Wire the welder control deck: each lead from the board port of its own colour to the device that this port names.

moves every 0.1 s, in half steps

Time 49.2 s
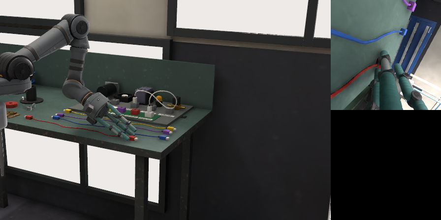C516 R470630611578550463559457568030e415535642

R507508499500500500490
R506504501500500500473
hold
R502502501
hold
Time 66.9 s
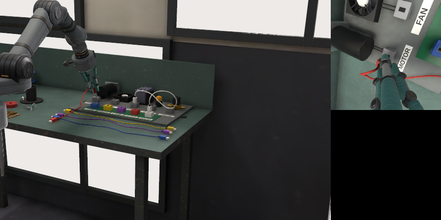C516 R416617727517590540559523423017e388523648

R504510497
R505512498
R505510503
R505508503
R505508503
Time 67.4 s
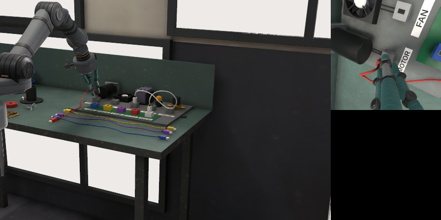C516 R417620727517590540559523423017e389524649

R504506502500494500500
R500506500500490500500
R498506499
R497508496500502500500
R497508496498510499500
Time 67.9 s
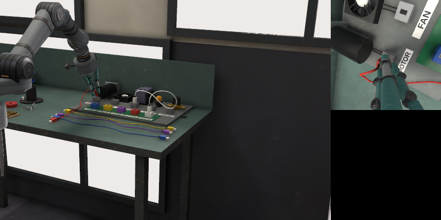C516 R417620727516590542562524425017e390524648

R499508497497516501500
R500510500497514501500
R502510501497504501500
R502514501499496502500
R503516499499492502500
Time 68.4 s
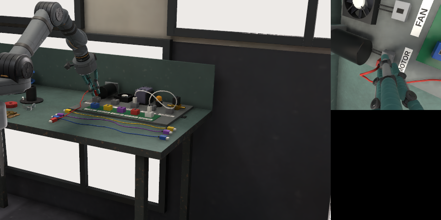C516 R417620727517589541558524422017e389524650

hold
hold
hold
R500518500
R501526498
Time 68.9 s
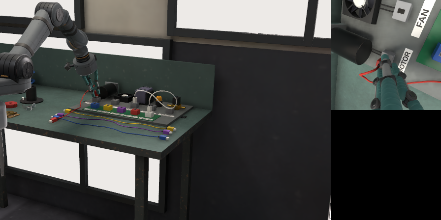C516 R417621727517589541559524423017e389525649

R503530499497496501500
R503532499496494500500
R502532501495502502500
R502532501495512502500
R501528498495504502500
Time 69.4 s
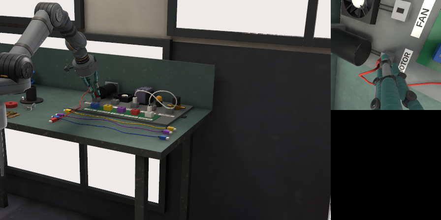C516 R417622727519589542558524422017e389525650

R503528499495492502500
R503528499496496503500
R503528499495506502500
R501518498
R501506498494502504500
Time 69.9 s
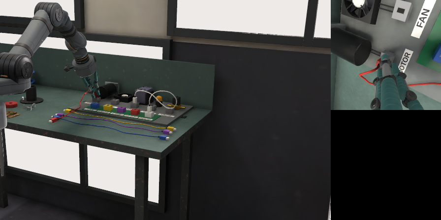C516 R417622727518589541559524423017e389525650

R502500496
R502496496
hold
R502496496500500500500
hold
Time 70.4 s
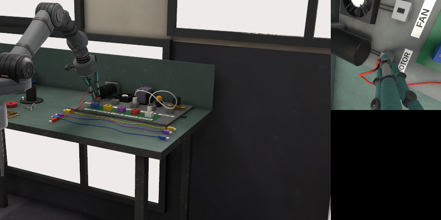C516 R417622727517590540559523423017e389525650

hold
R501498498
R501500498500500500510
hold
hold
hold
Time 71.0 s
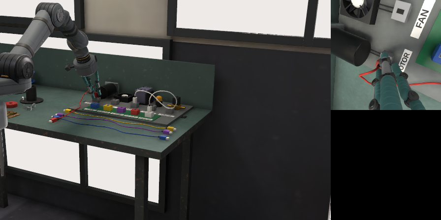C516 R417622727517590540559523423024e389525650

R498498499
R496482494
R494462486
R491438478
R488420471
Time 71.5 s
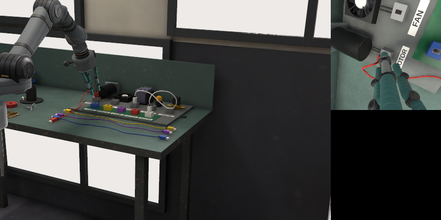C516 R416614724517590541559523423027e388519645

R485410468
R485410463495502502500
R483420458485502508500
R480436452474502516500
R476458445468502519500
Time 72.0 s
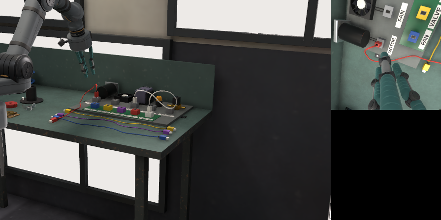C516 R412594715514593534558521421027e384510636

R474474442467502521500
R472488436467504521500
R473496434466504518500
R473502434466504518500
R470504435466504518500
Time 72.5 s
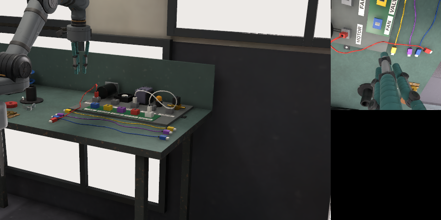C516 R405588697495600503553505415027e386512640

R473510434463502519500
R472518436463502519533
R475530440464504518500
R476542443464504518500
R478552451464502518500
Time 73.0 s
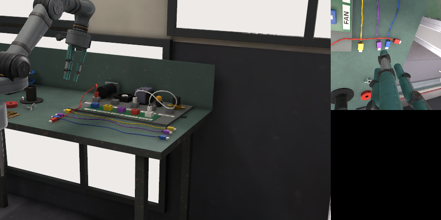C516 R397594680478594473551487415038e389519647

R482560460465502516500
R486566466465502516500
R487568469467502517500
R487568469470502514500
R487564469477502511500
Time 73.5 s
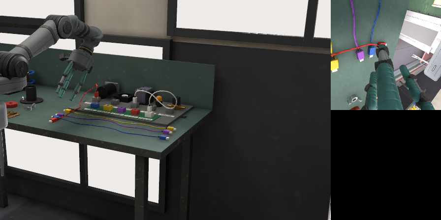C516 R393611671464576446553469421060e394539660

R489554474486502506500
R492540480
R495522488
hold
hold
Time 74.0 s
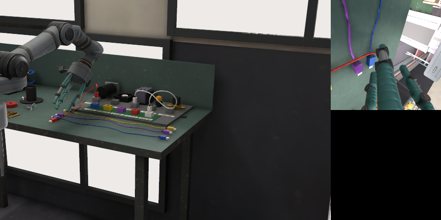C516 R391620666461572442553465422060e395544661

hold
R494508490500498500474
R487516478
R483522471e503486486
R485526472500502500500e506490485
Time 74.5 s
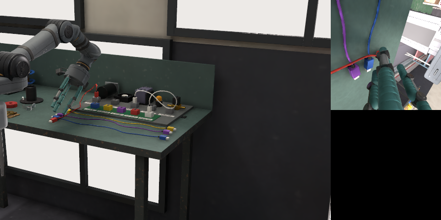C516 R389623662462572441553465423043e395541660

R488526476499502502500
R489522486
R493518492
R496514494
R498510495
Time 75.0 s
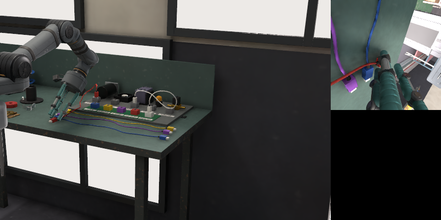C516 R386629658461571441553465423034e396541659

R499508497
hold
hold
R500500500500500500466
hold
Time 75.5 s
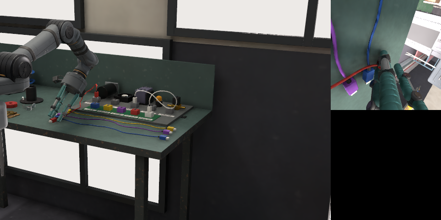C516 R386630658461571441553465423033e396542659

hold
hold
hold
hold
R500498500
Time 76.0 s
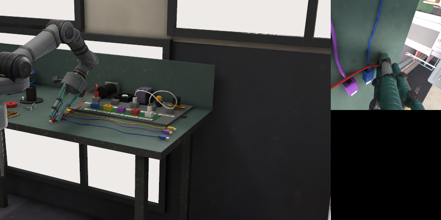C516 R386630658461571441553465423021e396542659

R500488500
R500476500
R500466500
R500464500
R500478500
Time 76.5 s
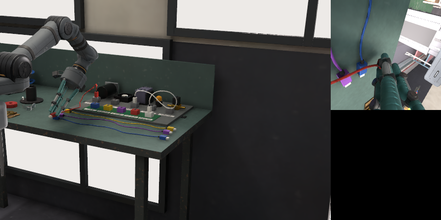C516 R386624658461571442553465423021e395537657

R500492500
hold
hold
R515490506498502495500
R532476512499504488500
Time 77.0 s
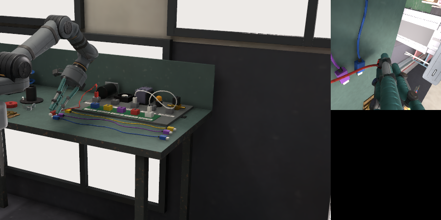C516 R387622658462571441552464423021e395537657

R544468516498508479500
R546464515497512471500
R547462517497514467500
R547462517498514465500
R548462516498514465500
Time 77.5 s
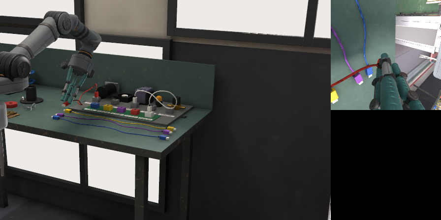C516 R399613662473578443535453419021e394533655

R548462516499514466500
R547462517502516465500
R548462516502516465500
R548462516501516467500
R548464516504516466500
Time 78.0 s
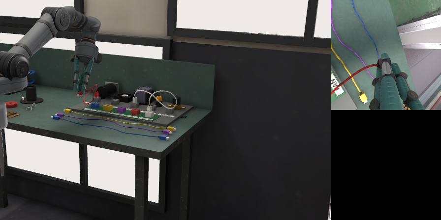C516 R413601667493584447503447415021e393529655

R548466516506516467500
R548466516507516468500
R550470517507518468500
R553474518508518466500
R555480519510518467500
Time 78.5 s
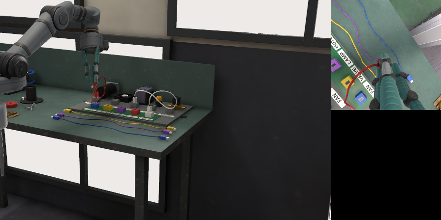C516 R427593671511587452473456414021e392528655

R555484519512516468500
R556488518514516469500
R556492518515516470500
R558496518517518471500
R557498520517518471500
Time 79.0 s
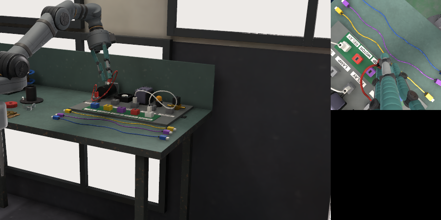C516 R442590676529587459449478417021e393529654

R557500520517516471500
R557500520519516472500e514506489
R556504518521516472500
R556510518521516472500
R548522516522516475500
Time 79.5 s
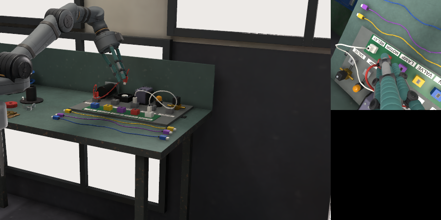C516 R457591681545583468434507425021e397531652

R542536515523514476500
R533558510520512479500
R521576506517510484500
R511578505
R505570503504502497500
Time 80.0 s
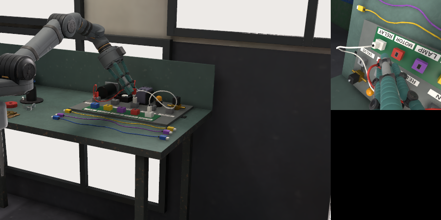C516 R465607683556579475430530435021e400536649

R503554499
R503538499
R502524501502498501500
R500518500
R500510500
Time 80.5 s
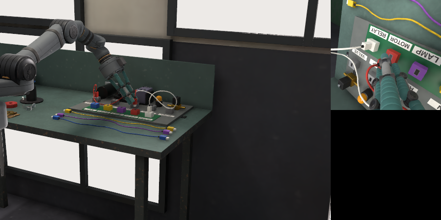C516 R466617683557579476430531436021e402540650

hold
hold
hold
R498506499500502500500
R498512499498504499500
R501512498
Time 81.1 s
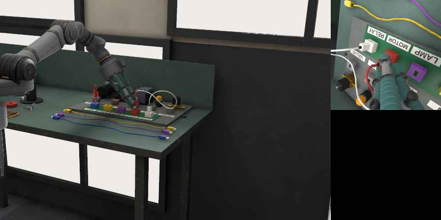C516 R466619683556579475429530436021e402542651

R502510496
R504508493
R504506493500498500500
R505508496500494500500
R503506499500492500500
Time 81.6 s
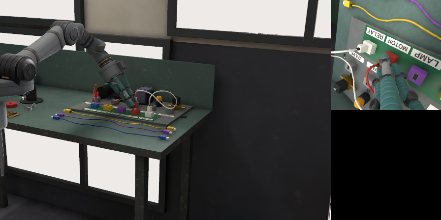C516 R466621682557578476430531435021e402542650

R502506501500494500500
R499508502500500500500
R499508502500510500500
R500510500499518502500
R501510498
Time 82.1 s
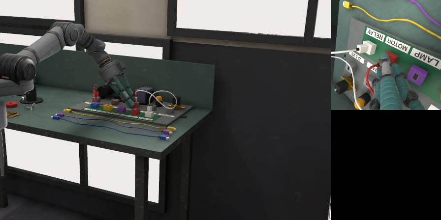C516 R466621683556578473428531438021e402544652

R504510497
R502512496502496501500
R501514498501492503500
R501514498
hold
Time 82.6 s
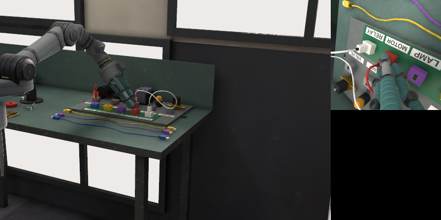C516 R466621683557578475429531436021e402543651

hold
R501520498
R500526500
R500528500501496503500
R498532499500492504500e506510485
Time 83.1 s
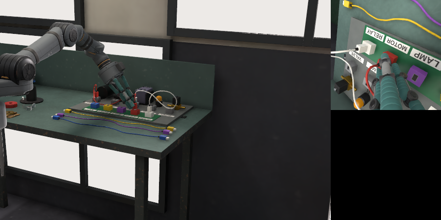C516 R466622683558577475430532436021e402544651

R500532500499502506500
R502534501498510508500
R500530500499504506500
R498528499502490505500
R498528499501494507500
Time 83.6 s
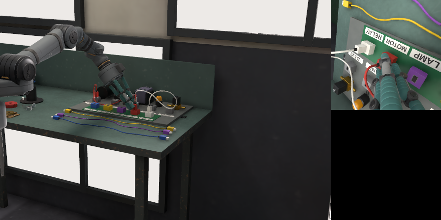C516 R466623683559577476431533435021e402545651

R499526502501506507500
R497516501
R497506501499500506500
R497498501
R497494501
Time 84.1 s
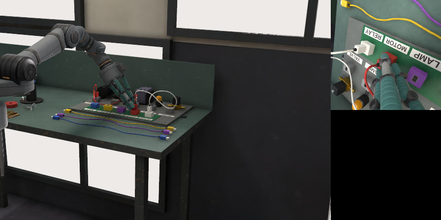C516 R466623683557578474429531436021e402545651

hold
hold
R496498500
R496500500500500500510
hold
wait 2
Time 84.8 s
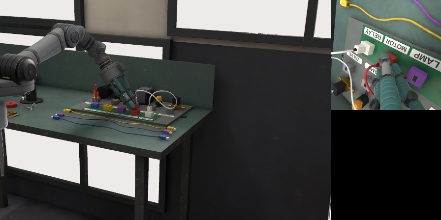C516 R466623683557579475429531436021e402544651

hold
hold
R497500501
hold
R500498500
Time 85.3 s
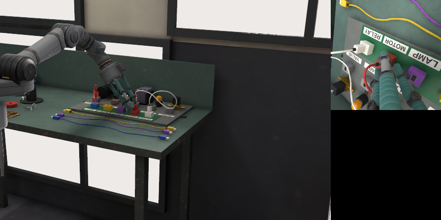C516 R466623683556579475429530436031e402545651

R491484504
R479464510
R468442515
R460426518
R454416519
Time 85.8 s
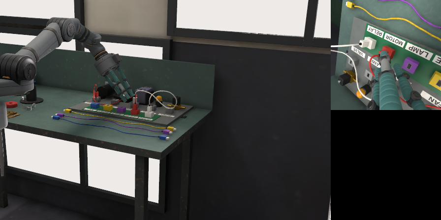C516 R461614685556579475429530436031e398538651

R454414519498498499500
R463422510491490500500
R476436499485482503500
R495454488479476505500
R508470480478474504500
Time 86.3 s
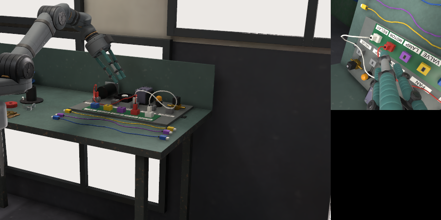C516 R451593688558578475436525428031e390527650

R515484474476472503500
R518490473475472505500
R521496472475472505500
R523498473477472506500
R523500473477472506500
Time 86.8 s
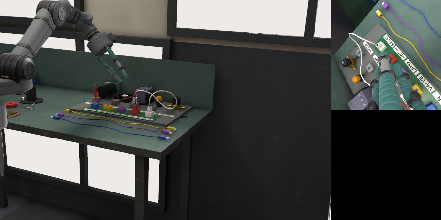C516 R456590680561575474459501409031e392523645

R523500473475472505500
R524500472476472503500
R523500473475472505500
R524500472475474505500
R521502472475474505500
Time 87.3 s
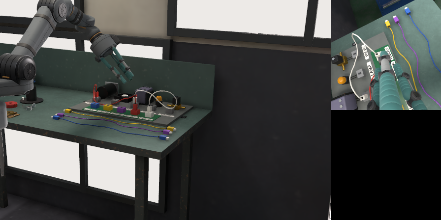C516 R463590673564572473485478404031e394520640

R523500473475474505500
R523498473475474505500
R523500473475474505500
R523502473474474507500
R524500472474474507500
